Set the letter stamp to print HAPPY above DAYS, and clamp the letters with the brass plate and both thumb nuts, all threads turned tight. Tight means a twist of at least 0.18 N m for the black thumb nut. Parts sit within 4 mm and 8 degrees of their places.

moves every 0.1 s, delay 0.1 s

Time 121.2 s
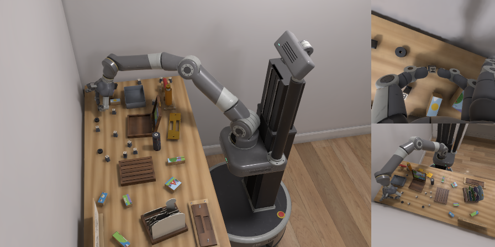C545 R389853634464593489455493589021t500476657i530621661m500520660r470622659e511779622

Ri500503497r500502498
Ri500503497
hold
Ri500502498e498498493
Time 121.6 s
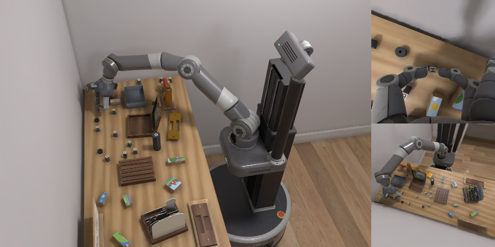C545 R389852634464593489455493589023t500476658i530623659m500522660r470625657e511779622

R500501500e496496487
R500500499e496496486
Re496497487
Re496497487
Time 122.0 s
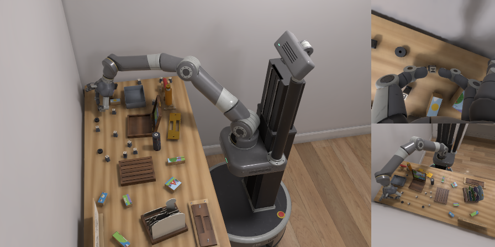C545 R389853634464593489455493589023t500476658i530624657m500522660r470625657e510777618

Re496497487
Re495498487
Re495499487
Re495500487
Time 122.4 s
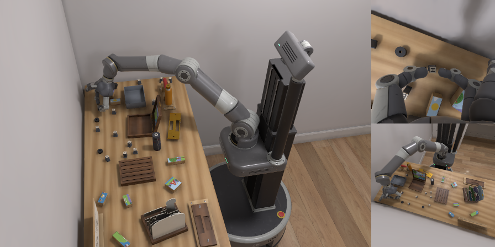C545 R389853634464592489455493589023t500476658i530625657m500522660r470625657e508776612

Re495500487
Re495500487
Re495501487
Re494502487
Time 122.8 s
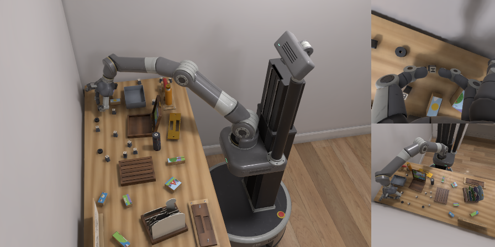C545 R389852634464592489455493589023t500476658i530625657m500522660r470625657e506776606

Re494502487
Re494503487
R500497500t500491500m500509500
R500491500t500487502m500514501
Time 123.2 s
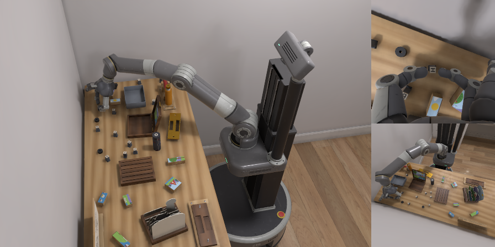C545 R389852634463592489455493589023t500476658i530625657m500522660r470625657e504777600

R503485499
R507481497
R511471493501500500500
R515458491503500501500t500498500
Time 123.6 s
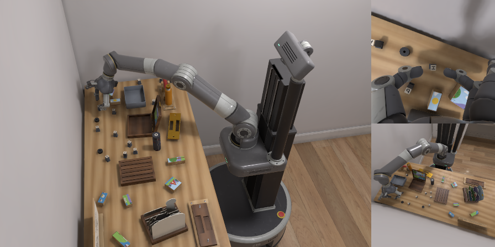C545 R391847633463592489455493589047t500464659i530625657m500535661r470625657e505775599

R516456485505501504500
R514464476508502509500
R511471469509502513500
R513479462507503514500
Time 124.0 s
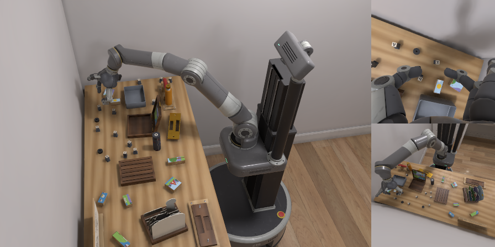C545 R397829627456590497458483589050t500463659i530625657m500535661r470625657e518760590

R515488458505504515500
R517494451502503515500
R520496447499502514500
R523497445496501512500
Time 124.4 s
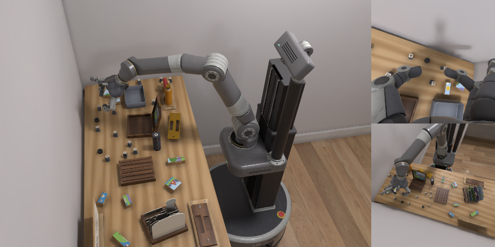C545 R403823608437577506468467589050t500463659i530625657m500535661r470625657e539747579

R524498444494500509500
R525499446492499506500
R526500447491499503500
R528499447491498501500
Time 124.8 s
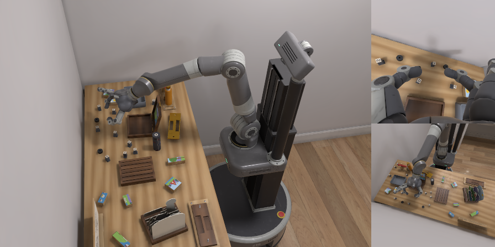C545 R413821583426567500474471592050t500463659i530625657m500535661r470625657e557741577

R529499447491498499500
R530500449491498498500
R532500449491497497500
R534500450491497497500
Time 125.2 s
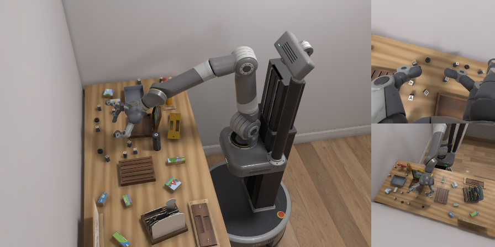C545 R426821560426566489472483594050t500463659i530625657m500535661r470625657e568739579

R535500451491497497500
R536501452491497496500
R537502453491497496500
R539502454492496496500
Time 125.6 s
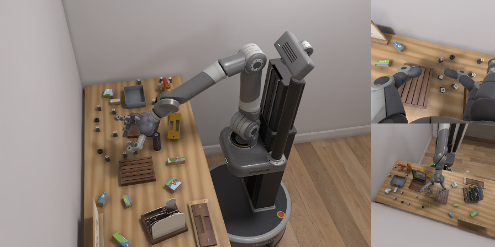C545 R441822538429567477467497594050t500463659i530625657m500535661r470625657e576738584

R540503455492496495500
R540504455493497494500
R541504455496497493500
R542505457498497492500
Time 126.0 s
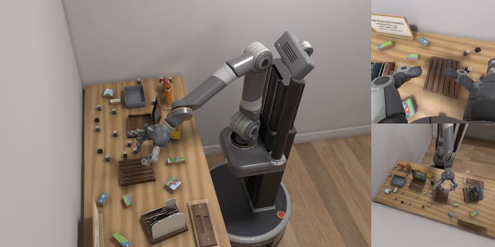C545 R459823517435568466463511592050t500463659i530625657m500535661r470625657e583738586

R542506458500498492500
R543507458503498493500
R543508459505499495500
R539508464506499496500
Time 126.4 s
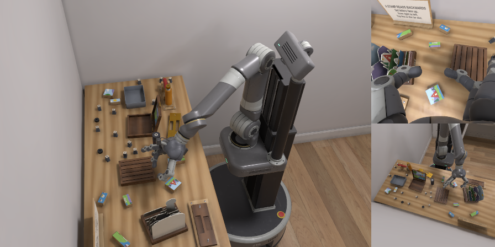C545 R478826498444575465462514592050t500463659i530625657m500535661r470625657e585738584

R534508470506499497500
R529508475505500499500
R525507478504500500500
R524508480505499500500
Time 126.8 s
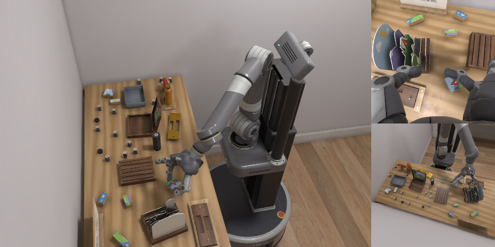C545 R493829485446580472463507593050t500463659i530625657m500535661r470625657e582738580

R524509481505499501500
R525511480504499502500
R527516478503498503500
R522520478503497503500
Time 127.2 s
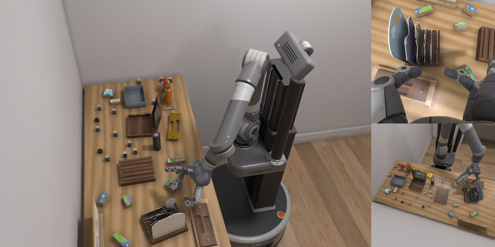C545 R504833476445580477462500592050t500463659i530625657m500535661r470625657e578738575

R509522482501497502500
R497519487
R493512493
R494505497
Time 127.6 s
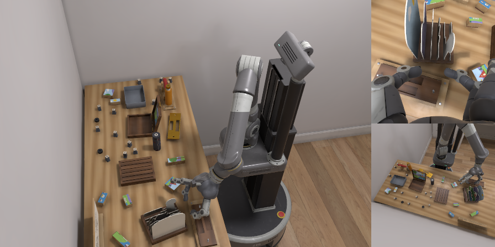C545 R509842468443579477459497591050t500463659i530625657m500535661r470625657e570739567

R497501500500500501500
hold
hold
hold
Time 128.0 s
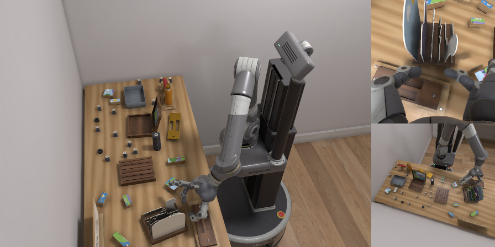C545 R507844467443579477459496591050t500463659i530625657m500535661r470625657e569740565

hold
R499503500501500497500
R497507500503500494500e495501493
R494513499505500491500
R494516499507500488500
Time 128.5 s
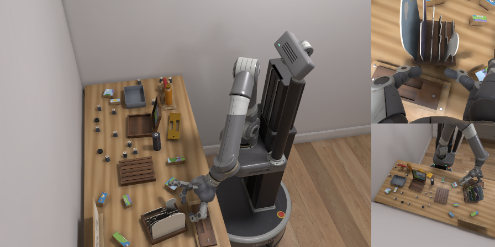C545 R507845467446582479459496591050t500463659i530625657m500535661r470625657e568740564

R494516500506501489500
R497514500503500493500
R500512500502500496500
R500510500501500497500
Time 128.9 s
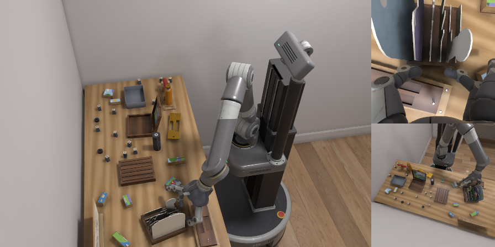C545 R505852467459590486458495591050t500463659i530625657m500535661r470625657e560742559

R499508499
R499506500
R497504499
R495502498
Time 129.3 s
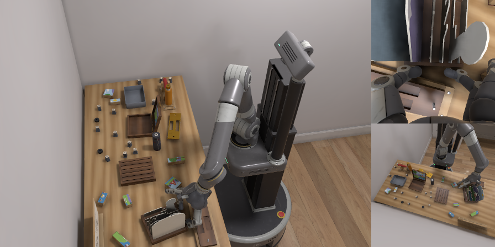C545 R505856467461591487458495591050t500463659i530625657m500535661r470625657e558743557

R494501498
R494500498
hold
hold
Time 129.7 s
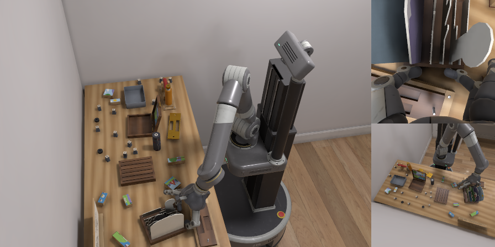C545 R503856466461591487458495591050t500463659i530625657m500535661r470625657e557744556

hold
R496500498
R492500496
R490500496
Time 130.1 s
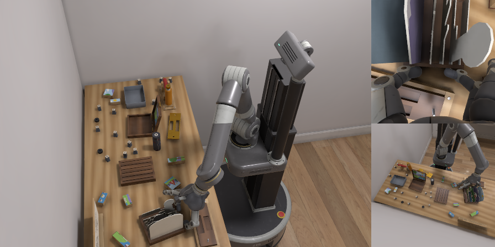C545 R502856465461591487458495591050t500463659i530625657m500535661r470625657e556744555

R490500496
R491500496
R491500496
R491500496
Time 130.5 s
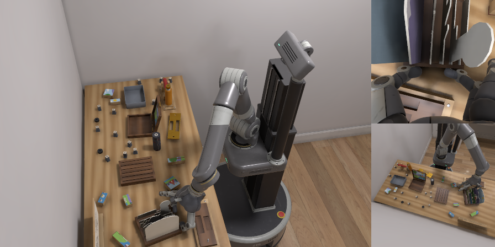C545 R498857464461591487458495591050t500463659i530625657m500535661r470625657e554746554

R493500496
R496500498
hold
hold
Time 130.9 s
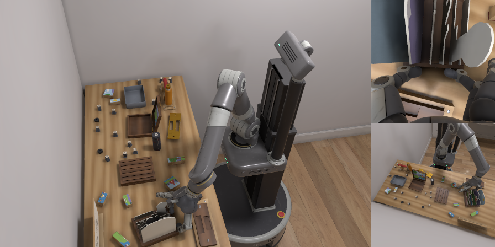C545 R495857462461591487458495591050t500463659i530625657m500535661r470625657e552746553

R500500500
Rt500504499m500496499
R503499501t500507499m500493499
R506497503t500507497i500497503m500489496r500497503
R509490504t500513494i500494505m500479490r500493506
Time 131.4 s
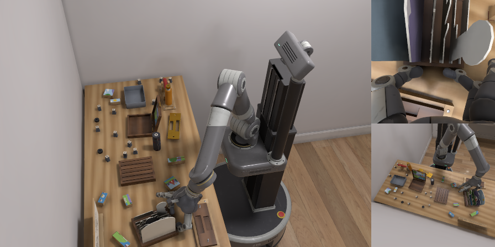C545 R496856463461591487458495591042t500466659i530625657m500531661r470624657e552746553

R510485505t500503500i500501500m500495500r500500499
R507486504t500503500i500501499m500498501r500502498
R502488502t500508499i500497502m500493499r500498501
R499482501500500499500t500499500i500501499m500501501r500502498
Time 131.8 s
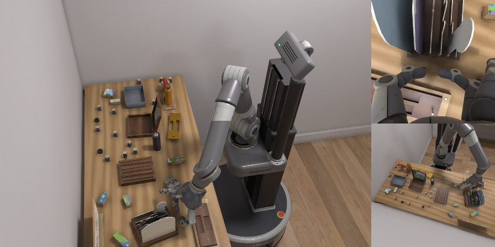C545 R499851464461591487458495591026t500473657i530623658m500521658r470623658e556744556

R497474505498500499500t500500501i500502498m500504502r500502498
R490470517492498500500t500497502i500504497m500508504r500504497
R483472528486495500500
R479479535485494503500
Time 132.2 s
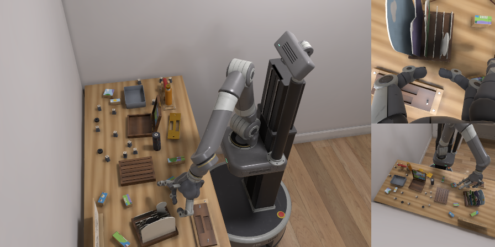C545 R496840469462590478456503590026t500474658i530625657m500523660r470625657e562741563

R477487536486494507500
R474491537488494510500
R468491542492495513500
R464493544497497514500
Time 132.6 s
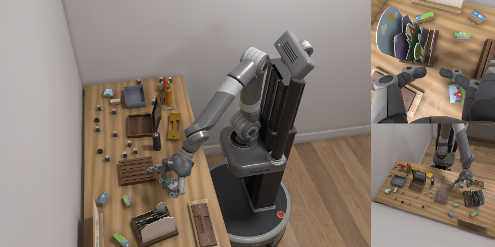C545 R485833485455578457446514583028t500473658i530625657m500524660r470625657e577738577

R461494543503498512500
R459495541507498510500
R457496539509499509500
R455495538510500508500
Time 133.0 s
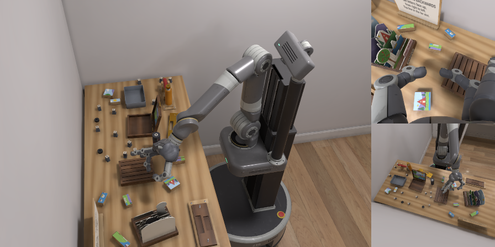C545 R467831504443572459442500581028t500473658i530625657m500524660r470625657e581738581

R454495537511500505500
R453497536512500502500
R452497535514500498500
R452497533515499492500
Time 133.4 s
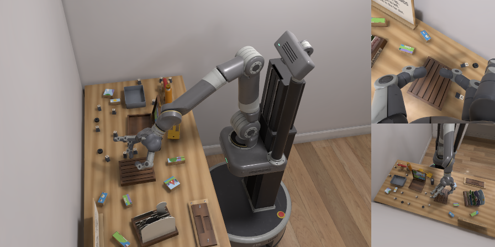C545 R446829520440574471441483579028t500473658i530625657m500524660r470625657e572738578

R455499531515498487500e452510484
R459501528514498484500
R465501522512498483500
R471503519509499482500
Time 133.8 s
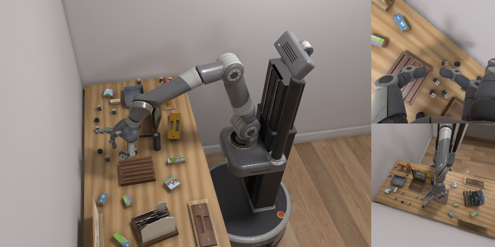C545 R427829534458590487434479572028t500473658i530625657m500524660r470625657e551742572

R475505516508499482500
R478507514506499483500
R481510512504499484500
R484512511504499484500
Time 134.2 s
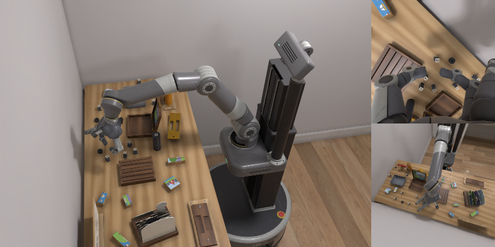C545 R417832541484599497429490569028t500473658i530625657m500524660r470625657e527755567

R488518507502500488500
R492522504501501492500
R497517503
R498511501
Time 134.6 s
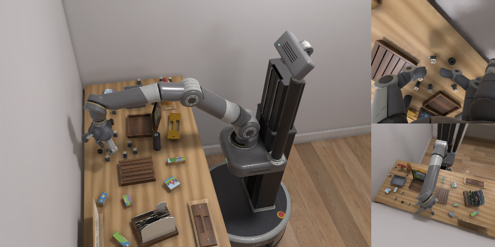C545 R413840544500600500428500569028t500473658i530625657m500524660r470625657e510769565

R500506500
R500504500
R500503500
R500502500
